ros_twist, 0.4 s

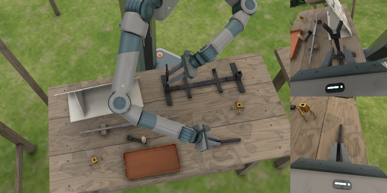R 639 -460 18, 56 41 -72, 59 -81 0, 13. L 268 -307 137, -56 -47 -68, -65 76 1, 39. Base. Camera 613 -997 1492, -27 35 -90, 86 51 -5

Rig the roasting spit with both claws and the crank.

right_twist: {linear: {x: 0.000, y: 0.003, z: 0.056}, angular: {x: -0.04, y: -0.03, z: 0.04}}
right_gripper: {position: 0.000}
left_twist: {linear: {x: 0.031, y: 0.025, z: 0.036}, angular: {x: 0.00, y: 0.00, z: 0.00}}
left_gripper: {position: 0.039}
cmd_vel: {linear: {x: 0.000, y: 0.000}, angular: {z: 0.000}}
